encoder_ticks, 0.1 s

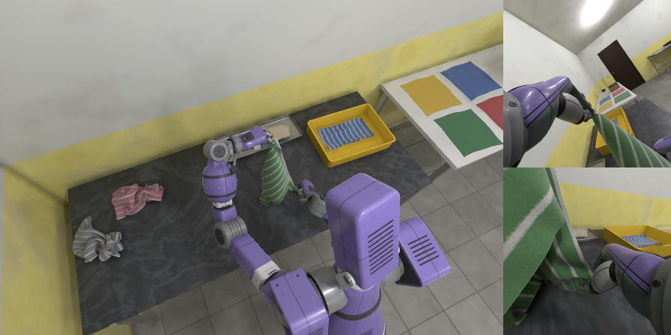R joints 27 23 -38 117 -14 -78 90, 477 -95 87, 37 32 -87, 78 -61 10, 0, tips 14 39 125, 20 51 126, 4 51 126, -12 47 121. L joints 84 18 -19 71 100 -85 -44, 549 27 459, 5 -64 -77, -6 77 -64, 0, tips 14 -48 123, 22 -53 126, 4 -46 125, -12 -47 121. Torso joints 500. Base. Camera 47 314 1308, 45 -19 -87, -39 -92 0
2355,2308,1619,3384,1891,1158,3068,0,14,39,125,20,51,126,4,51,126,-12,47,121,3004,2248,1834,2861,3191,1083,1551,0,14,-48,123,22,-53,126,4,-46,125,-12,-47,121,500,0,0,2048

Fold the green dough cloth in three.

2378,2317,1624,3405,1913,1118,3029,1,18,64,115,19,36,119,5,44,122,-12,47,121,2998,2274,1837,2856,3158,1108,1559,0,20,-80,103,19,-29,114,5,-35,119,-12,-48,121,499,0,0,2048
